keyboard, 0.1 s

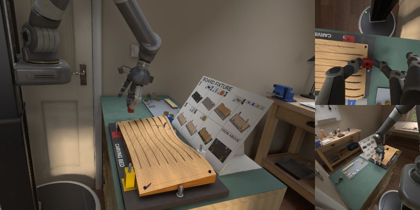R -99 282 828, -25 97 -7, -36 -3 93, 25, tips 0 -25 176, 30 111 168, 0 23 178, -30 111 168. Base. Camera 407, 3 32 95, 100 -9 0

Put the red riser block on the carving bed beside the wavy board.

> a4 s27 e1 x15
